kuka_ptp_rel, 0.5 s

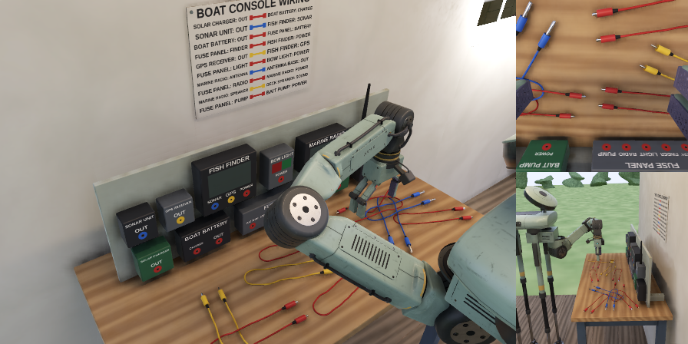R joints -48 114 64 122 -124 -97 -81, 545 -127 194, 0 0 -100, 1 100 0, 120. Torso joints 618. Base. Camera 52 596 853, 67 -48 -56, -58 -82 1

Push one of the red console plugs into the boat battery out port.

PTP_REL {A1 1.86, A2 -5.68, A3 2.00, A4 -0.44, A5 7.98, A6 -2.36, A7 18.55}
GRIP(76.1)
